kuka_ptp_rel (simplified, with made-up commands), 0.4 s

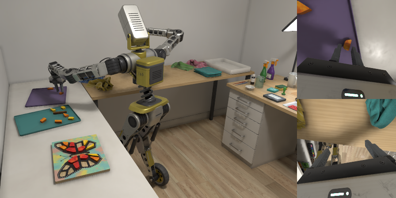R joints -8 110 27 120 -64 95 -142, 321 -337 257, 0 0 -100, 0 -100 0, 110. L joints 69 30 -56 45 69 -86 -52, 607 300 38, 9 -15 -99, -87 -49 0, 31. Torso joints 393. Base. Camera -1119 1179 750, 62 -68 -39, -74 -67 1

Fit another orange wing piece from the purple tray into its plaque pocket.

L: PTP_REL {A1 -0.77, A2 -0.51, A3 -0.02, A4 -1.03, A5 -0.26, A6 1.18, A7 -0.59}
